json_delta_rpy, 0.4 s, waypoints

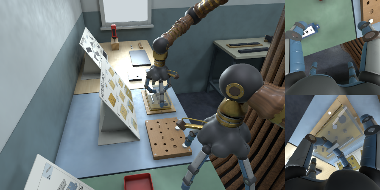R 445 -359 58, 4 -1 -100, 99 -15 4, 8, tips 0 -14 162, 116 0 177, 0 14 162, -116 0 177. L 491 238 182, 0 0 -100, 26 -97 0, 195, tips 0 110 179, 110 0 179, 0 -110 179, -110 0 179. Base. Camera 785 516 672, -23 -80 -56, -96 29 -2

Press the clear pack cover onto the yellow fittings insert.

{"right": {"position": {"x": 0.2, "y": 0.4, "z": 4.9}, "rotation": {"roll": 0.0, "pitch": -0.1, "yaw": 0.0}, "grip": 0.00, "thumb": {"thumb_x": 0.0, "thumb_y": 8.6, "thumb_z": -6.1}, "index": {"index_x": -0.3, "index_y": 0.0, "index_z": 0.1}, "middle": {"middle_x": 0.1, "middle_y": -13.3, "middle_z": -9.2}, "ring": {"ring_x": 0.3, "ring_y": 0.0, "ring_z": 0.1}}, "left": {"position": {"x": -0.6, "y": 0.2, "z": 0.4}, "rotation": {"roll": -0.1, "pitch": 0.0, "yaw": 0.0}}, "base": {"forward": 0.2, "left": 0.0, "turn_left": 0.0}}
